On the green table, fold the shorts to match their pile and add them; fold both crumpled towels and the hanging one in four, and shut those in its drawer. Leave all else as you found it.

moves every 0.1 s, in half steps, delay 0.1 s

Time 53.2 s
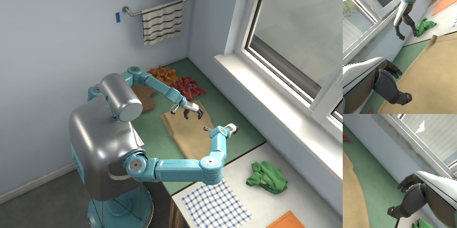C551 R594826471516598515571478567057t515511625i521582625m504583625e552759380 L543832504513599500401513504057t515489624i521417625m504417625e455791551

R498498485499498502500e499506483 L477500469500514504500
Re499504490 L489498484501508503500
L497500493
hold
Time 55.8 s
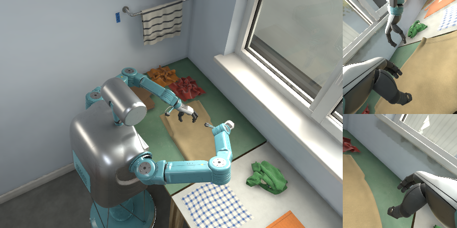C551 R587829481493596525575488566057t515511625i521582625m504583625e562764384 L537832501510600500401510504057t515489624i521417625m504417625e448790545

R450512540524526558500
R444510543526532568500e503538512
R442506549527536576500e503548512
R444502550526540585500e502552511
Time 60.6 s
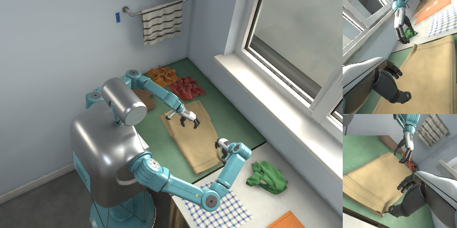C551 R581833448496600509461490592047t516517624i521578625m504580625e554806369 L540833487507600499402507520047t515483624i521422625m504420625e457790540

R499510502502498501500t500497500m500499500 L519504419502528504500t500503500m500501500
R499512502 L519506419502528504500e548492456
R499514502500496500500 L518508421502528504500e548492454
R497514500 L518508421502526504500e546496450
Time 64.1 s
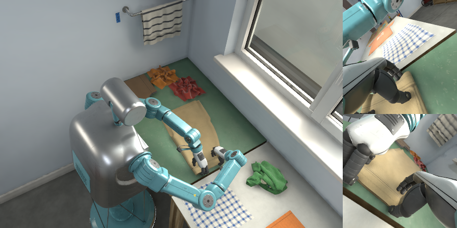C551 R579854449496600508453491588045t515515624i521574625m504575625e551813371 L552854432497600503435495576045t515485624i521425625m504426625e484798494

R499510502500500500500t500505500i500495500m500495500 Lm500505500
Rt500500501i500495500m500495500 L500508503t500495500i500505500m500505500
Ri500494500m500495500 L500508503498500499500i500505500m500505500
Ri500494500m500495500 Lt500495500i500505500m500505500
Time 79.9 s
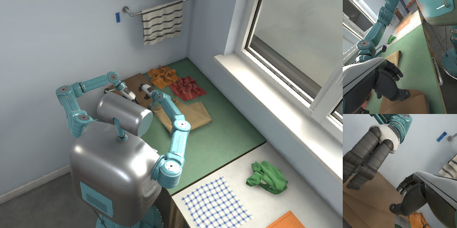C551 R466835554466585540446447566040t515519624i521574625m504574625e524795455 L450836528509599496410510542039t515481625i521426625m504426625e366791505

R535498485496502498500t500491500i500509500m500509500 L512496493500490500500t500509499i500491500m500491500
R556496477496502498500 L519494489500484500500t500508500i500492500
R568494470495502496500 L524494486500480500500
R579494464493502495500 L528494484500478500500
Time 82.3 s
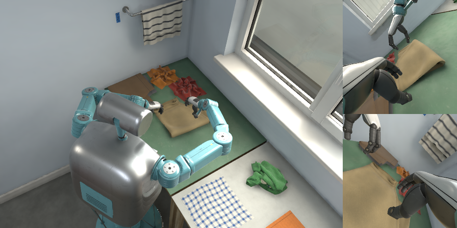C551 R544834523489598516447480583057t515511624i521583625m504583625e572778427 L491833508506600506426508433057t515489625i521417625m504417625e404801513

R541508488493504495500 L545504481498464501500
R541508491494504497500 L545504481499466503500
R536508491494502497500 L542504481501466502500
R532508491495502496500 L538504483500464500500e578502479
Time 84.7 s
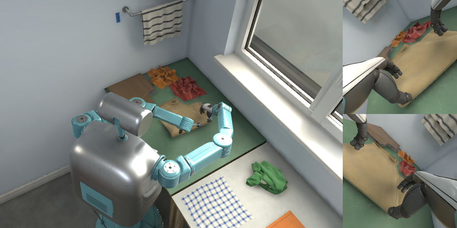C551 R566843518496600506451493587057t515511624i521583625m504583625e572783427 L522843495497600507541508409057t515489625i521417625m504417625e464791486

R498506501 L500504500
R496510500 L500510500
R495516499 L497518499
R495522499 L496522498
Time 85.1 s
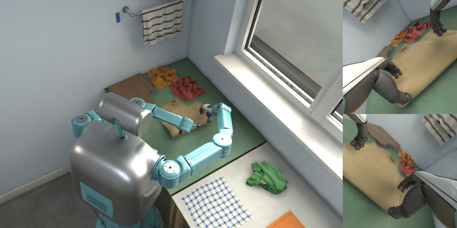C551 R565845518496600506451493587057t515511624i521583625m504583625e572784427 L522845495497600507541508409057t515489625i521417625m504417625e464792486

R495526499 L496524498
R496526500 L497524499
R497524499e496506505 L498526501
R498524501 L500526500
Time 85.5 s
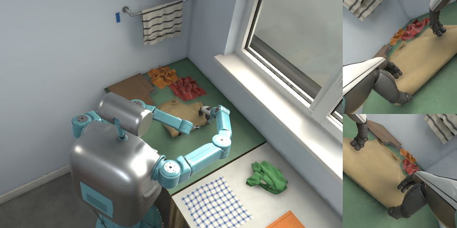C551 R564851518496600506451493587057t515511624i521583625m504583625e571786427 L522851495497600507541508409057t515489625i521417625m504417625e464795486

R500520500500502500500 L500520500
R500516500 L500512500
L500508500
Lm500499501
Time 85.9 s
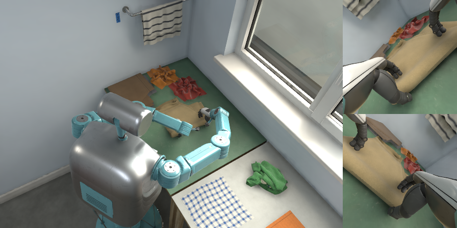C551 R564853518496600507452492587057t515511624i521583625m504583625e570787428 L522853495497600507541508409057t515489625i521417625m504418625e464796485

hold
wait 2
Rt500507500i500495500m500495500 L500504500497500499500t500495500i500505500m500505500
hold
Ri500495500m500495500 Li500505500m500505500
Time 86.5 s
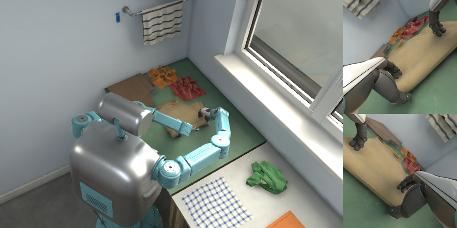C551 R564853518496600507452492587051t515515624i521581625m504580625e570787428 L522853495497600507541508409052t515486625i521419625m504420625e464796485

R502506499497500499500t500504500i500495500m500495500 Lt500496500i500505500m500505500
Rt500504500i500495500m500495500 Lt500496500i500505500m500505500
Ri500495500m500495500 Lt500496500i500505500m500505500
R502506496496500498500t500503500i500495500m500495500 Lt500496500i500505500m500505500
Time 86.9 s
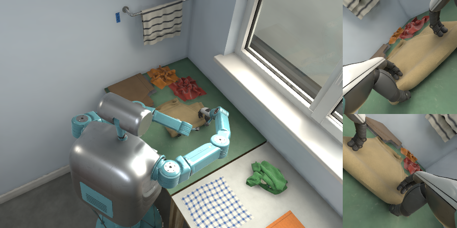C551 R564853519496600507452492587044t515518624i521577625m504576625e570787428 L522853495497600507541508409045t515482625i521422625m504423625e464796485

Rt500504500i500495500m500495500 L502506499495502499500t500496500i500505500m500505500
Ri500495500m500495500 Lt500495500i500505500m500505500
Rt500504500i500495500m500495500 Lt500495500i500506500m500505500
Rt500504500i500494500m500495500 L501506497497500499500t500495500i500506500m500505500
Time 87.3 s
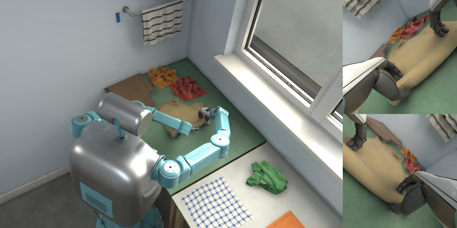C551 R564853518497600506452493588037t515522624i521574626m504573625e570787428 L522853496498600506541507409038t515479625i521425626m504426625e463796486

Ri500494500m500495500 Lt500494500i500506500m500505500
R502508499t500504500i500494500m500494500 Lt500494500i500507500m500506500
Rt500504500i500493500m500494500 Lt500494499i500507499
R502508496496500498500t499504500i500493500m500494500 Lt500493499i500508499m500501499
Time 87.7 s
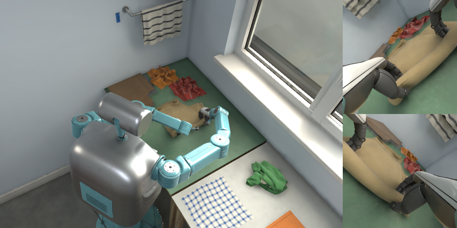C551 R564853519497600506452493588029t516525624i521570626m504568626e570787428 L521853496498600506541507409030t515475625i521429626m504430626e463796486

Rt499504500i500492499m500494499 Lt500493499i500508499
Rt499505500i500491499m500494499 L501508497495500499500i500502500
Rt500505500i500496499m500494500 Lt500495499i500505499m500502500
Rt500506500m500495500 Lt501485495i500512497m500506499
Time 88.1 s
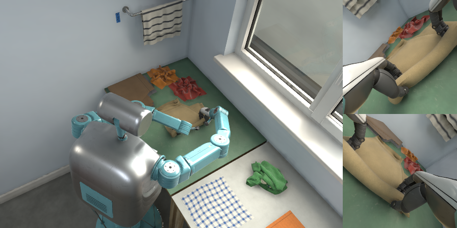C551 R564853518498600505452494588021t515528625i521565626m504562626e570787428 L522853495498600505541505409026t516471625i521431626m504429625e463796486

Rt500507499m500494499 Lt502475491i499519494m501510498
Rt500508499m500493499 Lt502474489i499519493m501510497
R502508499496500500500t499503499 Lt501482492i499516494
Rm500494500 Li500515495
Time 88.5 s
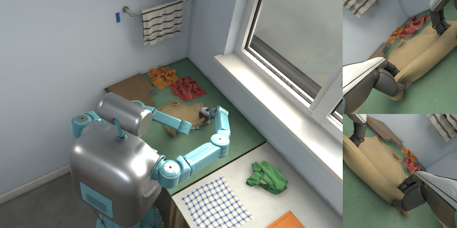C551 R564853518498600505452495588017t516530625i521565626m504558626e570787429 L522853495498600505541505409006t517458621i520438624m505436623e463796486

Rt500509498i500495499m500497499 Lt501485494m500505499
Rt501521494i499489497m501494497 Li500516495m500506499
Rt503531489i499483494m501491495 Lt501484493
Rt503530487i499483493m501491495 Lt501483492i499517494m500507498
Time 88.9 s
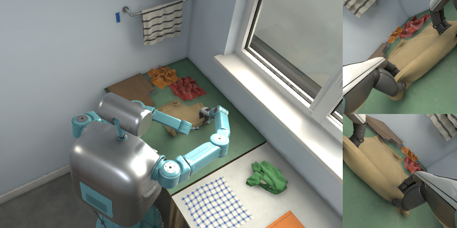C551 R564853518498600504452495588006t516536624i521559624m504556625e570787429 L522853495498600505541505409006t517458621i521438625m505437624e463796486

Ri499486494 Lt501482492
hold
Rm500491496
Li499517494m500507498
Ri500486495
R500504500 L501506497
R500496500500500500500 L501496497i499518494
R499484503503500501500t503526488m500490496 L501484497501500502500
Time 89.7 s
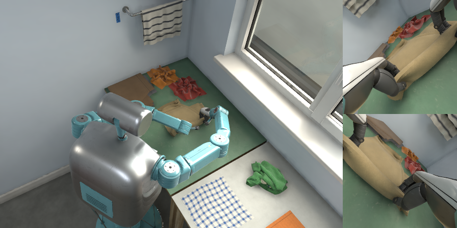C551 R564852518498600504452496588004t516537623i521557624m504556625e570786429 L522852495498600505541505409005t517458621i522439625m505438624e463796486

R499470503 L499472498
R498458501505502501500 L498460501504502502500t501480492i498518493m500507498
R501452497506504503500i499486494 L498452504505502501500m500507497e502462511
R501450495505506504500 L498450504505504501500t501480491m500508497e503450512
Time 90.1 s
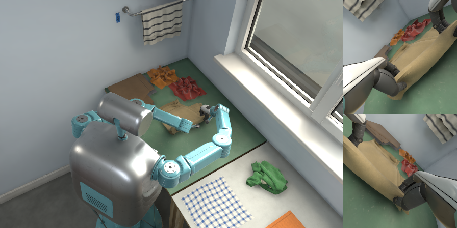C551 R564845518496600507453492588004t515538623i521557624m504555625e573782426 L521845496497600507540508409005t517459622i521439625m504438625e463791487

R504448491504510502500 L496450505504508502500t501479491i499519493e498450517
R505450485504514502500 L495450507504514502500e493456520
R508452482504516502500 L495450507504518502500e490460522
R509452479504518502500 L496450509504520502500i499520492m500509497
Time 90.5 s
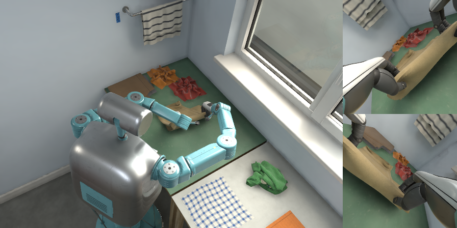C551 R565834516495599511462488592004t515538623i520557624m504555625e577775419 L520834497497599511532512406005t517458622i521439626m504438625e462781492

R509454479503520501500e515450462 L494452510504520502500t502479490
R507454480505522501500 L495454512505520501500
R502456480505520501500 L495456512505518501500t502478490
R502460480505518501500 L495460512505518501500
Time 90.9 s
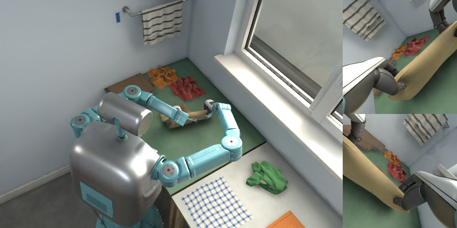C551 R566824512496599515476485596004t515538623i520557624m504555625e580766412 L519824500497599515518515403004t517458622i519439626m504439625e459775496

R503460482505518501500 L495462512505518501500
R501462481505520501500 L494462513507516500500i501521492m501509496
R498464480505520501500 L495462515507516500500
R498464480505520501500t504526489 L495464515507516500500
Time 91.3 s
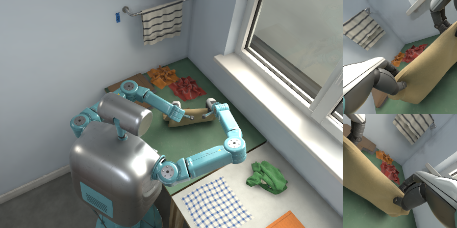C551 R567816508498598520490480597004t515538623i520557624m503556625e581758405 L518816503499598520505520402004t518458623i522439626m504439625e455769499

R497466479507520500500 L497466515507516500500
R497466479507522500500e505488469 L497466515506518499500e478470515
R495466480505522501500m501489495 L497466515506518499500e475456512
R495466480504522500500t504526488i500485494 L496466514506518499500e475454509
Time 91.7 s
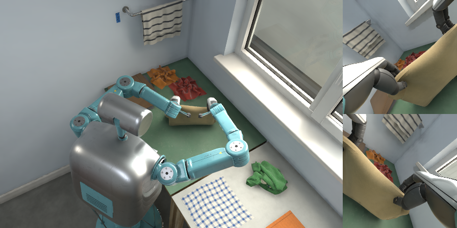C551 R566809504501597525505475597004t514538624i520557624m503556626e582754399 L518809506502597525493525403004t519459623i523440626m505439625e450763502

R494466481506522499500 L496466514509518499500e474464510
R493468479506520499500 L496468514507518500500e474470510
R492466482508520498500t504527488 L499466514506518499500
R491466480508520498500 L499466514506516499500
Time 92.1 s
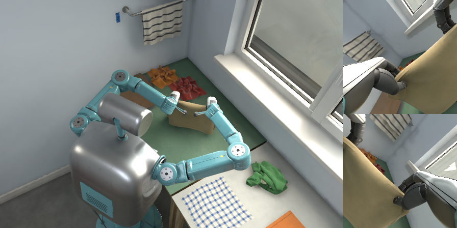C551 R565802499506595529519470594004t514538624i521557624m503556626e582753394 L517802509506596529480530407004t519459623i523440626m505439625e444756504

R489468481506520499500 L498466513508516498500
R489468481506520499500m501488494 L498468513507518496500
R488468479506522499500 L499468514505518497500
R485468478505522497500 L501468513506518499500
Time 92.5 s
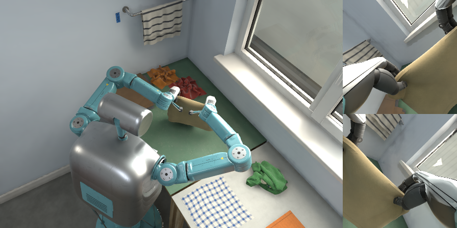C551 R563795495512594533532465588004t514538624i521557624m503556626e582751392 L517795512511594532469534411004t519459623i523440626m505439625e438753506

R485470478505520497500 L503468512508518498500
R484470479505520497500 L503468512507518496500
R484468479505520497500 L501468513505518497500
R482470480505520497500 L500470512505518497500
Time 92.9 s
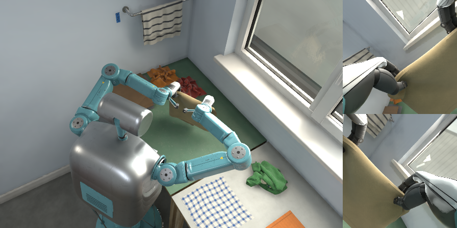C551 R560788491519592534544461581004t513538623i521557624m503556626e581748393 L518788515517592535459539418004t520458623i523440626m505439625e433750508

R482472480504518495500 L502472511505518497500
R483476482504516495500 L503474510505516497500
R485480486503514498500e488476511 L501480509505512497500
R490486490502510499500e491480508 L501486506502508496500
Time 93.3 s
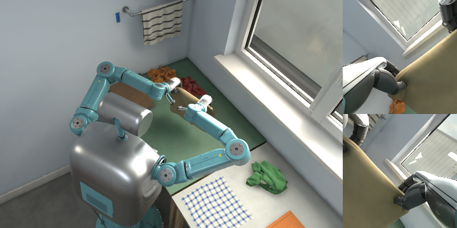C551 R557783487525590535553457573003t513538623i521557624m503556626e579744395 L519783517523590536451543424004t520458623i523439626m505439625e427749510

hold
R499498498 L501498502500502500500
hold
hold
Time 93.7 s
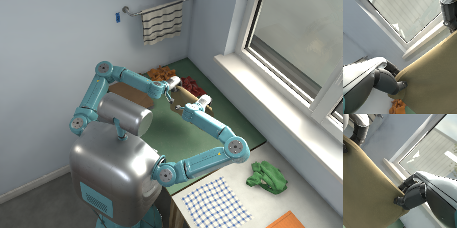C551 R556782487526590535554457572003t513538623i521557624m503556626e578742396 L519782518524590536449543425004t520458623i523439626m505439625e426749510

hold
hold
hold
hold
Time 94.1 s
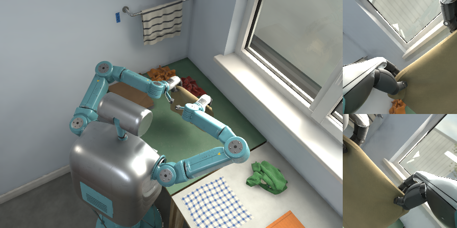C551 R556782487526590535554457572003t513538623i521557624m503556626e578742396 L519782518524590536449543425004t520458623i523439626m505439625e426749510

hold
hold
hold
hold
hold
